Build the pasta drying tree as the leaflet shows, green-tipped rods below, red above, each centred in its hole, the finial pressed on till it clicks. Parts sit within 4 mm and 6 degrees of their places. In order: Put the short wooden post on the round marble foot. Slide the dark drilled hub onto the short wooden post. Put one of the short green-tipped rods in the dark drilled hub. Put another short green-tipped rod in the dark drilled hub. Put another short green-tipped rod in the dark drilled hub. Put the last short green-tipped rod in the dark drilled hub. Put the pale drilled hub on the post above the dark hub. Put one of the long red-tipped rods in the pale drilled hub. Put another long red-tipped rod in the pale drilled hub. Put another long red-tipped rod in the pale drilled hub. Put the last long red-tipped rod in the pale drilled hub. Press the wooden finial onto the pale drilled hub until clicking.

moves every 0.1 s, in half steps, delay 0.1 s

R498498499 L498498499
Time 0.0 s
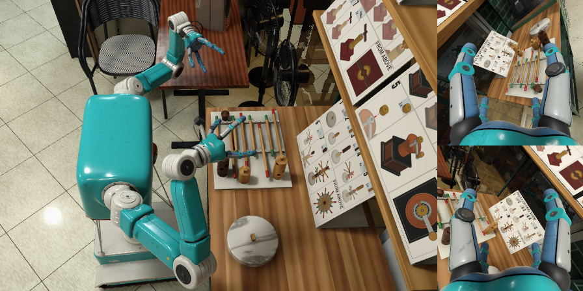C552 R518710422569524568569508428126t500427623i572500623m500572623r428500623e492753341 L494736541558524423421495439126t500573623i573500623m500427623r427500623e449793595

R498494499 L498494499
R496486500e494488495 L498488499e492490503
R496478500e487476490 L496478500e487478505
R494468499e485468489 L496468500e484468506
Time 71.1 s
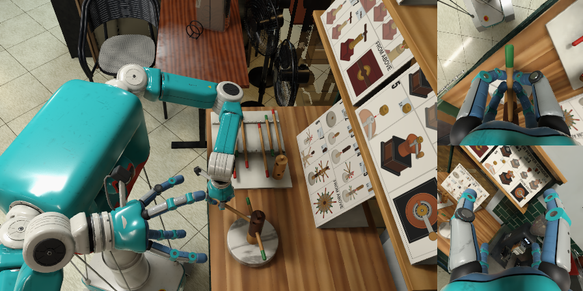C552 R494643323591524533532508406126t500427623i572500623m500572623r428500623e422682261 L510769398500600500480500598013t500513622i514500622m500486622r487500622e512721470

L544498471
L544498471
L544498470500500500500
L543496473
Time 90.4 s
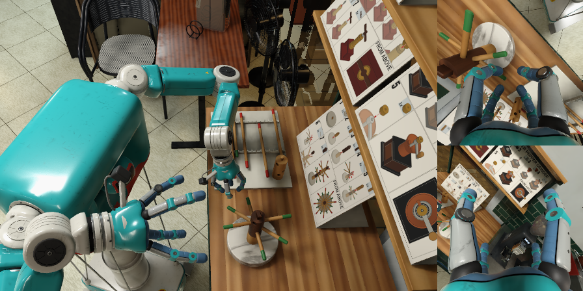C552 R493643323591524533532508406126t500427623i572500623m500572623r428500623e422682261 L517758409522595477403521493036t500525623i525500623m500476623r475500623e508719494

L503520567493462501500
L503522567494462504500
L503522567494464504500
L503522567496464505500
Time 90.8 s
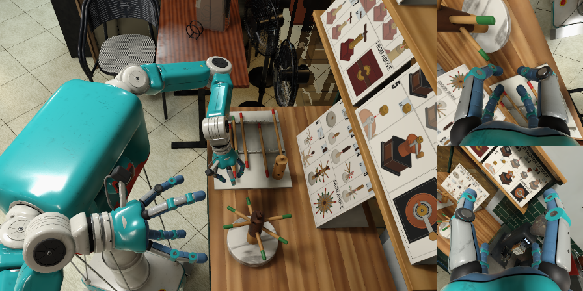C552 R493643323591524533532508406126t500427623i572500623m500572623r428500623e422682261 L518763423526594479408518466036t500525623i525500623m500476623r475500623e500721508

L504520568497462507500
L504522570500462509500
L504520570500464509500
L503520567502464510500
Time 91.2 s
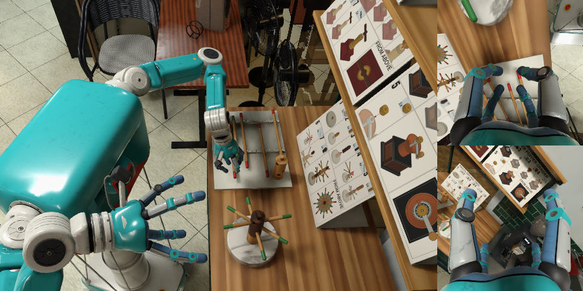C552 R493643323591524533532508406126t500427623i572500623m500572623r428500623e422682261 L519768438526595485420513441036t500525623i525500623m500476623r475500623e492720519

L503516561504468511500
L503512552504474511500e480482524
L501506536501482507500
L500502515501492503500
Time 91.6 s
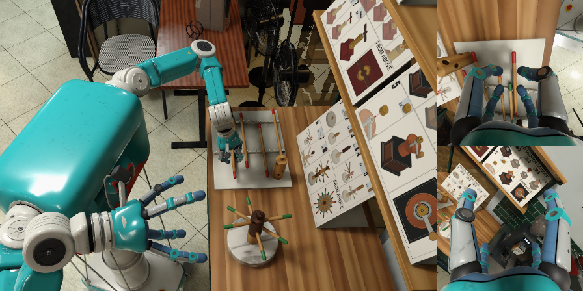C552 R493643323591524533532508406126t500427623i572500623m500572623r428500623e422682261 L520772450522597492434509425036t500525623i525500623m500476623r475500623e487716524

hold
hold
hold
hold
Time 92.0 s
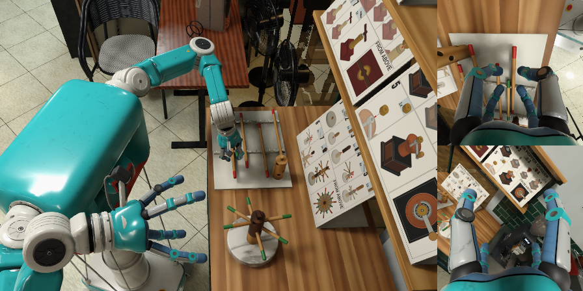C552 R494643323591524533532508406126t500427623i572500623m500572623r428500623e422682261 L520772451521597493435509424036t500525623i525500623m500476623r475500623e487716524

L499518513t500497500i498500500m500502500r503500500
L497540525t500497499i495500499m500505499r505500499
L498560539t500498500i498500500m500501500r502500500
L497566540t500496499i495500498m500506498r505500498
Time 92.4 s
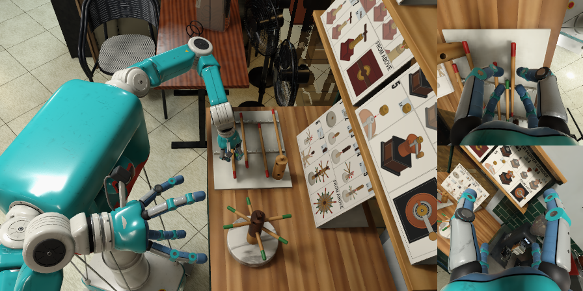C552 R493643323591524533532508406126t500427623i572500623m500572623r428500623e422682261 L520780456521597493435509424031t500523622i522500622m500478622r478500622e484718527

L499562530t500491497i488500495m500513495r512500495
L503552517t500499500i498500500m500502500r502500500
L506544507t500504502i505500503m500494503r495500503
L506534501m500492503
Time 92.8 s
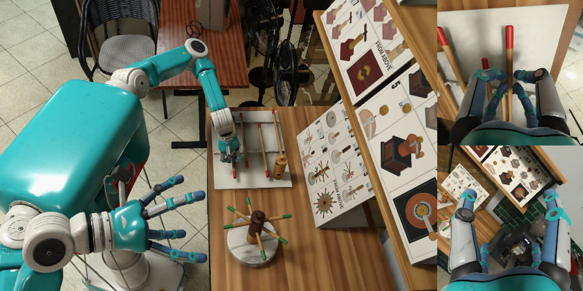C552 R493643323591524533532508406126t500427623i572500623m500572623r428500623e422682261 L520793460521597493435509424024t500520622i518500622m500482622r482500621e480722528

L503518499
Li502500500
L500498500m500499500
hold
Lt500495500i496500500m500504500r505500500
L500498500r506500500
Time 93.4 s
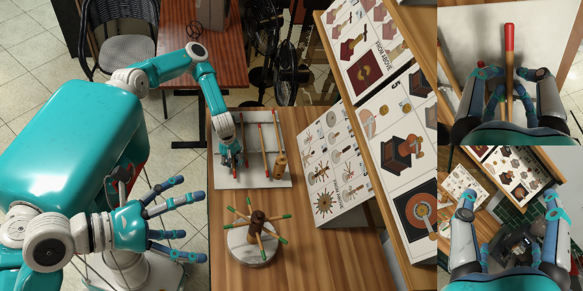C552 R493643323591524533532508406126t500427623i572500623m500572623r428500623e422682261 L521795460521597493435509424032t500523623i523500623m500478623r477500624e480724527

L501500498t500494500i495500500m500505500r506500500
Lt500494500i495500500m500505500r506500500
Lt500494500i495500500m500505500r506500500
Lt500494500i495500500m500505500r506500500
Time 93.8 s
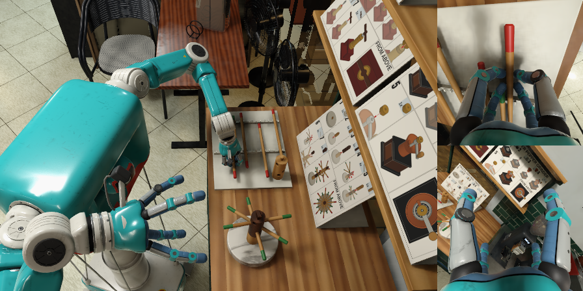C552 R493643323591524533532508406126t500427623i572500623m500572623r428500623e422682261 L521796460521597493435509424019t500515624i518500623m500483623r484500624e480725527

Lt500496498i495500498m500505498r506500497
Lt500491494i486500492m500514492r514500491
Lt500486491i478500487m500521487r521500486
L499494502t500485491i478500486m500522486r522500486
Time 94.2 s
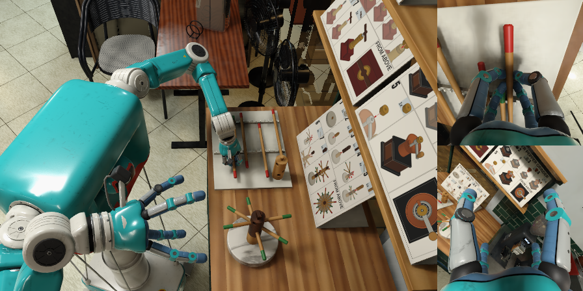C552 R493643323591524533532508406126t500427623i572500623m500572623r428500623e422682261 L521796460521597493435509424014t500513623i515500623m500485623r487500623e480725527

L497482501503500499500i480500488m500520488r520500488
L497470497506500501500t500487492
L499472488508500501500
L501480478511500500500
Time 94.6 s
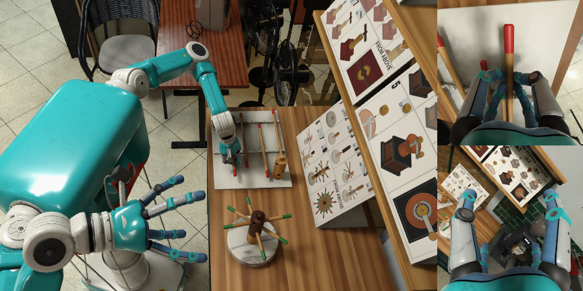C552 R493643323591524533532508406126t500427623i572500623m500572623r428500623e422682261 L521792459521598496435511425012t500512622i514500622m500486622r488500622e482724526

L500492471513500501500
L502498466513500501500
L503502464511500500500e535520457
L500504465511500500500
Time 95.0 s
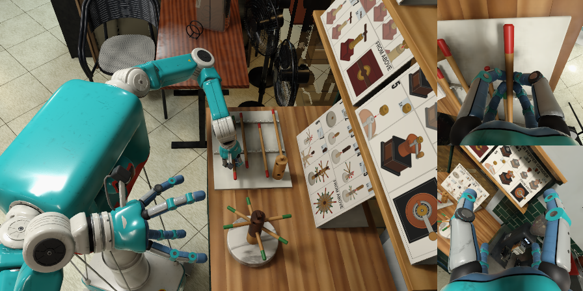C552 R493643323591524533532508406126t500427623i572500623m500572623r428500623e422682261 L522791453520598504435517426012t500512622i514500622m500486622r488500622e489728518

L500504465511500500500
L501504470511500500500
L499500482
L499498493503500499500
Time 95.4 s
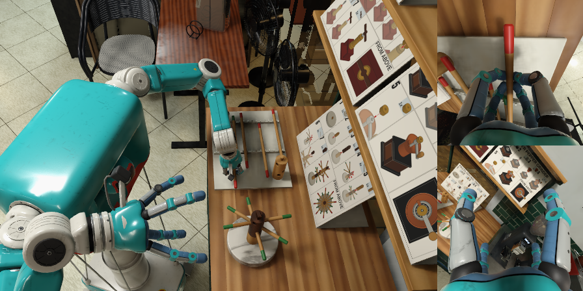C552 R494643323591524533532508406126t500427623i572500623m500572623r428500623e422682261 L522792446520597512435522428012t500512622i514500622m500486622r488500622e494732510

hold
hold
L499508502497500501500
L499516502496500500500
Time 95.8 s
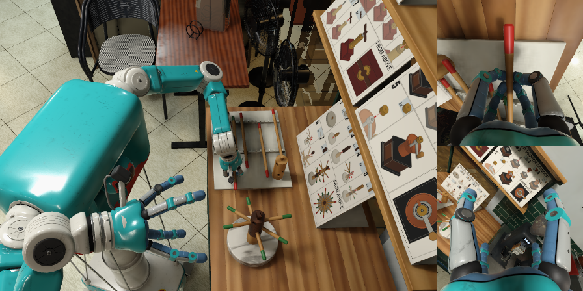C552 R493643323591524533532508406126t500427623i572500623m500572623r428500623e422682261 L522793446520597512435522428012t500512622i514500622m500486622r488500622e494732510

L498520504496502500500
L499516502496502500500
L500514500
L500512500
